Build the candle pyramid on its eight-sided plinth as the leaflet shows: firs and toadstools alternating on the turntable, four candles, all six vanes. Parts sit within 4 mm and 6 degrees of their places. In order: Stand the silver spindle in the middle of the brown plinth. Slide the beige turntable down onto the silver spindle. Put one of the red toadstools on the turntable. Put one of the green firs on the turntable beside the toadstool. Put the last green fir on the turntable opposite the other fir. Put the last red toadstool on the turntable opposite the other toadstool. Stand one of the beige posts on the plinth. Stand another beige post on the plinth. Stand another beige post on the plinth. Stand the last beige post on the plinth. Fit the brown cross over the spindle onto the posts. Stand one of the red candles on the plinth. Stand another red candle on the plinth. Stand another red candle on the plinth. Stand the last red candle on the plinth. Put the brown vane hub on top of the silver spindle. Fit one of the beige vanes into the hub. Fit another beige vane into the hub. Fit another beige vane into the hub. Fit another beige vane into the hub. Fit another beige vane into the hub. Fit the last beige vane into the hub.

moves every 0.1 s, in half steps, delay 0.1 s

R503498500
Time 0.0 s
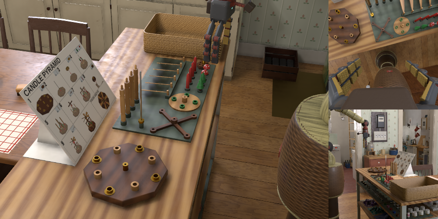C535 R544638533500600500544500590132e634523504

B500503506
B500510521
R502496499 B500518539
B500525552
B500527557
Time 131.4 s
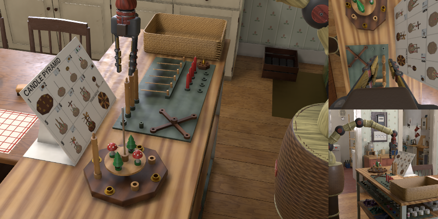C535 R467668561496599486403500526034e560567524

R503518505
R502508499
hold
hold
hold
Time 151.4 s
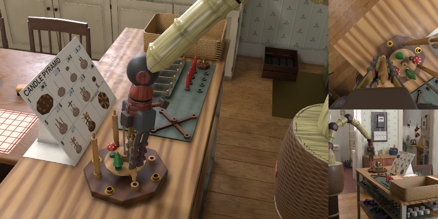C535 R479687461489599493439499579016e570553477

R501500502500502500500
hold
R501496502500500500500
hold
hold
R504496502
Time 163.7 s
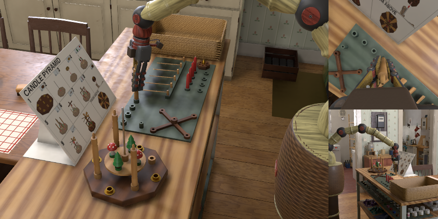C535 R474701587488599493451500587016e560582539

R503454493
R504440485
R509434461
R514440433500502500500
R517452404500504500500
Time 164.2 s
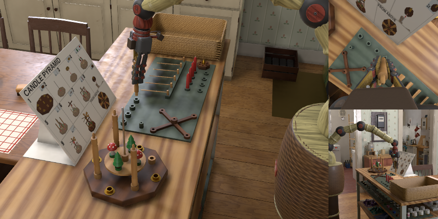C535 R475690584487599494451499587016e563574536

R520464384499504498500
R522478376499504498500
R522484376499504498500
R522488376499504498500
R522488376499504498500
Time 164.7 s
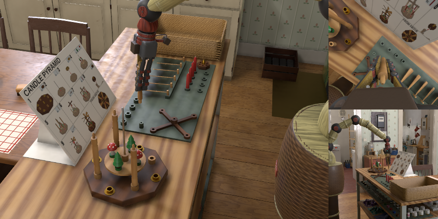C535 R480682558487599495454499589016e570558519

R523488378497504500500
R523488378497504500500
R523488378497504500500
R523490378499504498500
R521496379500504500500
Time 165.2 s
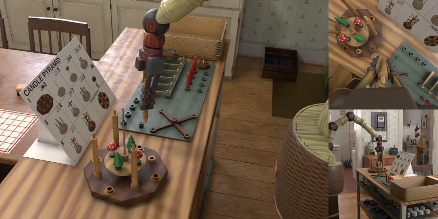C535 R486680524487599495458499591016e577549502

R522506383498504501500
R520520404497504500500
R513528429497504500500
R508534460
R506530481
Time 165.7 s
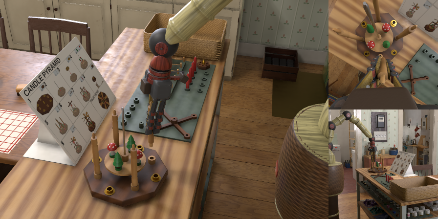C535 R491682495487599496462499592016e580546490

R504520495
R503506500
R504500502
hold
hold
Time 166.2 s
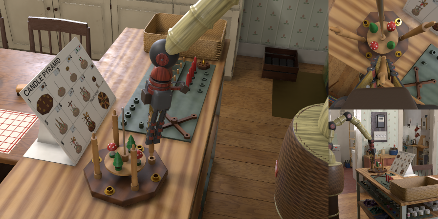C535 R491689491487599495462500593016e577548489

hold
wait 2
R503496505
R502496506
hold
hold
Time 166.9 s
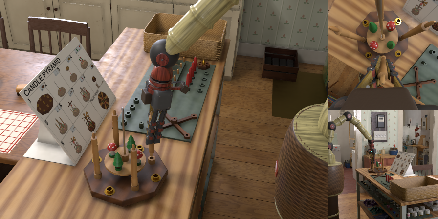C535 R491689491487599495462500593016e577548489

hold
hold
R504496502
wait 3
R504502502
R504506502
R504508502
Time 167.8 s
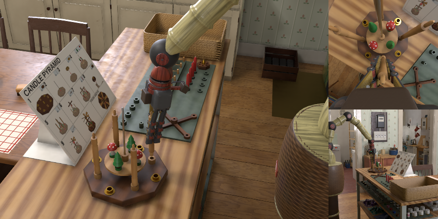C535 R491689491487599495462500593016e577549489

R504506502
R504506502
R503506500
R503506500
R503506500
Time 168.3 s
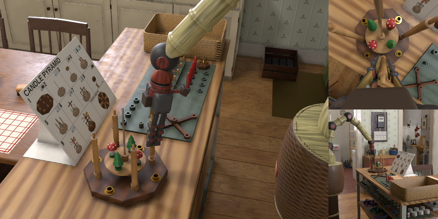C535 R492692491487599495462500593016e576550489

R504504502
hold
hold
R501502502
R501508502
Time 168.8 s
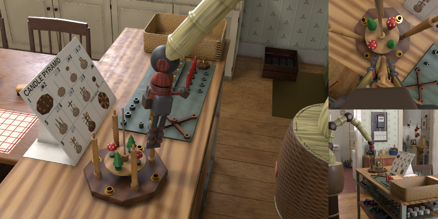C535 R492693491487599495462500593016e575550490

R501510502
R501508502500500500518
R503504500
hold
hold
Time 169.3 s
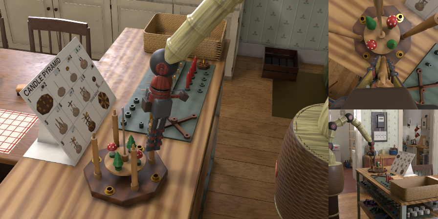C535 R492696491487599495462500593017e574552490

hold
hold
hold
hold
hold
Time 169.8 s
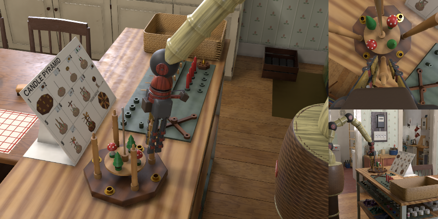C535 R492696491487599495462500593034e574552490

hold
hold
R504486502
R504474502
R501452502
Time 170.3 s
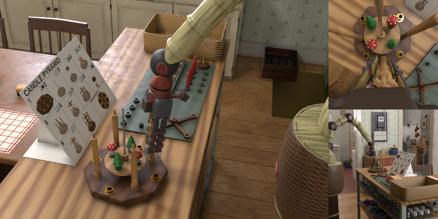C535 R492696491487599495462500593034e574552490

R501432502
R501410502
R504400502
R503404505
R505420511499504498512
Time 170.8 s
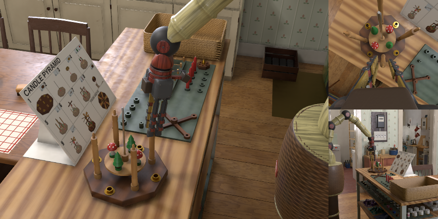C535 R492680491487599495462500593034e584543489

R510444527499510498500
R517468547500514497500
R526494570501522494500
R531514588503528493500
R537532599501530492500
